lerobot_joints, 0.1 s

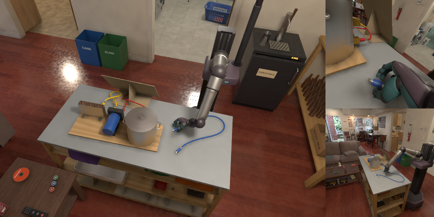R joints 3 72 -6 70 139 -64 -10, 564 -214 20, 18 -34 -92, -78 -62 8, 34, tips 15 22 124, 24 71 125, 6 71 125, -10 40 66, -22 39 60. Torso joints 748. Base. Camera 1538 -135 1325, -65 -13 -75, -24 97 4
{"j1.pos": 2.9, "j2.pos": 71.9, "j3.pos": -6.2, "j4.pos": 70.2, "j5.pos": 138.8, "j6.pos": -64.4, "j7.pos": -10.4, "grip.pos": 35, "thumb_x.pos": 14.9, "thumb_y.pos": 22.4, "thumb_z.pos": 124.1, "index_x.pos": 23.7, "index_y.pos": 71.4, "index_z.pos": 125.1, "middle_x.pos": 6.4, "middle_y.pos": 71.2, "middle_z.pos": 125.1, "ring_x.pos": -9.8, "ring_y.pos": 40.1, "ring_z.pos": 66.2, "little_x.pos": -21.5, "little_y.pos": 39.3, "little_z.pos": 59.5, "t1.pos": 748.4, "forward.pos": 0.0, "left.pos": 0.0, "turn_left.pos": 0.0}

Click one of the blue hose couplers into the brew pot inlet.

{"j1.pos": 2.9, "j2.pos": 72.4, "j3.pos": -6.2, "j4.pos": 70.0, "j5.pos": 138.8, "j6.pos": -64.3, "j7.pos": -10.2, "grip.pos": 35, "thumb_x.pos": 14.8, "thumb_y.pos": 22.6, "thumb_z.pos": 124.0, "index_x.pos": 23.7, "index_y.pos": 71.4, "index_z.pos": 125.1, "middle_x.pos": 6.0, "middle_y.pos": 71.7, "middle_z.pos": 124.7, "ring_x.pos": -9.9, "ring_y.pos": 40.6, "ring_z.pos": 65.6, "little_x.pos": -21.8, "little_y.pos": 39.6, "little_z.pos": 58.9, "t1.pos": 748.4, "forward.pos": 0.0, "left.pos": 0.0, "turn_left.pos": 0.0}
